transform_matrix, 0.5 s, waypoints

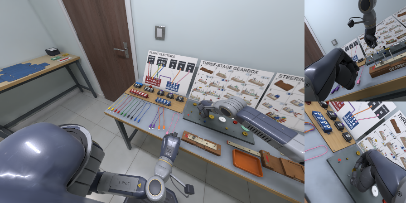R 588 -67 77, 5 2 -100, 91 42 5, 2, tips 18 34 106, 18 57 108, 6 44 67, -10 41 60, -21 40 55. L 373 18 70, 76 -7 -65, -65 -10 -75, 0, tips 21 -44 80, 18 -48 125, 6 -43 74, -10 -40 66, -22 -38 60. Base. Camera 107 35 573, 64 31 -70, 43 -90 0
right matrix: -0.420 0.906 0.046 0.588 0.908 0.419 0.023 -0.067 0.002 0.051 -0.999 0.077; gripper: 0.002; thumb: 0.018 0.034 0.106; index: 0.018 0.057 0.108; middle: 0.006 0.044 0.067; ring: -0.010 0.041 0.060; little: -0.021 0.040 0.055
left matrix: 0.006 -0.650 0.760 0.373 -0.993 -0.095 -0.074 0.018 0.121 -0.754 -0.646 0.070; gripper: 0.000; thumb: 0.021 -0.044 0.080; index: 0.018 -0.048 0.125; middle: 0.006 -0.043 0.074; ring: -0.010 -0.040 0.066; little: -0.022 -0.038 0.060
base: 0.000 0.000 0.000

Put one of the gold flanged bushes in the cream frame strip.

right matrix: -0.468 0.883 0.030 0.445 0.884 0.468 0.026 -0.132 0.009 0.039 -0.999 0.083; gripper: 0.000; thumb: 0.017 0.036 0.105; index: 0.018 0.054 0.106
left matrix: 0.006 -0.650 0.760 0.373 -0.993 -0.095 -0.074 0.018 0.120 -0.754 -0.645 0.070; thumb: 0.021 -0.044 0.081; index: 0.017 -0.049 0.125; middle: 0.006 -0.043 0.075; ring: -0.010 -0.041 0.066; little: -0.022 -0.039 0.061
